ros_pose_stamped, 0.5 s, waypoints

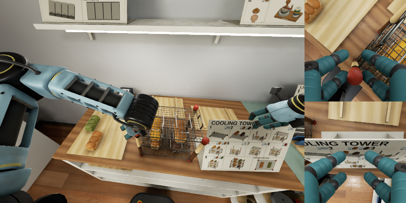R 424 -411 1162, 24 2 -97, 9 -100 0, 26, tips 18 -21 131, 19 21 131, -19 21 131, -19 -22 131. L 358 107 1134, 32 27 -91, 64 -77 0, 17, tips 18 17 131, 19 -17 131, -19 -17 131, -19 17 131. Base. Head 6 44. Camera 135 7 1519, 72 8 -69, 10 -99 0
right_pose: {position: {x: 0.4242, y: -0.4114, z: 1.1622}, orientation: {x: -0.991, y: -0.045, z: -0.123, w: 0.005}}
right_gripper: {position: 0.0261}
right_thumb: {thumb_x: 0.0182, thumb_y: -0.0211, thumb_z: 0.1311}
right_index: {index_x: 0.0186, index_y: 0.0212, index_z: 0.1312}
right_middle: {middle_x: -0.0186, middle_y: 0.0212, middle_z: 0.1308}
right_ring: {ring_x: -0.0186, ring_y: -0.0218, ring_z: 0.1308}
left_pose: {position: {x: 0.3583, y: 0.1067, z: 1.1335}, orientation: {x: -0.918, y: -0.333, z: -0.202, w: 0.074}}
left_gripper: {position: 0.0172}
left_thumb: {thumb_x: 0.0184, thumb_y: 0.0165, thumb_z: 0.1311}
left_index: {index_x: 0.0186, index_y: -0.0168, index_z: 0.1308}
left_middle: {middle_x: -0.0186, middle_y: -0.0175, middle_z: 0.1308}
left_ring: {ring_x: -0.0186, ring_y: 0.0170, ring_z: 0.1314}
base: {forward: 0.0000, left: 0.0000, turn_left: 0.000}
head: {pan: 0.105, tilt: 0.766}

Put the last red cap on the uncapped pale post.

right_pose: {position: {x: 0.4243, y: -0.4113, z: 1.1622}, orientation: {x: -0.991, y: -0.046, z: -0.123, w: 0.005}}
right_thumb: {thumb_x: 0.0182, thumb_y: -0.0210, thumb_z: 0.1311}
right_index: {index_x: 0.0186, index_y: 0.0211, index_z: 0.1312}
right_middle: {middle_x: -0.0186, middle_y: 0.0210, middle_z: 0.1308}
right_ring: {ring_x: -0.0186, ring_y: -0.0222, ring_z: 0.1306}
left_pose: {position: {x: 0.3577, y: 0.1065, z: 1.1236}, orientation: {x: -0.918, y: -0.333, z: -0.202, w: 0.074}}
left_index: {index_x: 0.0186, index_y: -0.0171, index_z: 0.1308}
left_middle: {middle_x: -0.0186, middle_y: -0.0111, middle_z: 0.1296}
left_ring: {ring_x: -0.0186, ring_y: 0.0095, ring_z: 0.1293}
base: {forward: -0.0001, left: 0.0001, turn_left: 0.000}
head: {pan: 0.104, tilt: 0.766}
